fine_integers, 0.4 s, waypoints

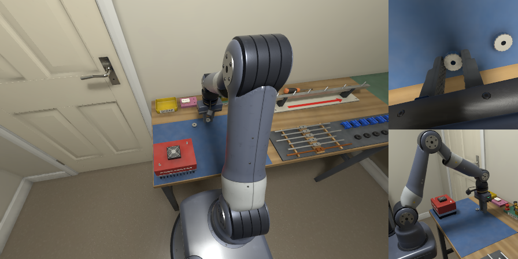R 502 -14 39, 0 -1 -100, -5 100 -1, 24. Base. Camera 14 141 624, 60 -10 -80, -17 -99 0
50245,-1448,3866,752,-31398,130,2441,0,0,0

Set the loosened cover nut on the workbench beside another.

50311,-1472,1487,287,-31377,118,1853,6,1,0
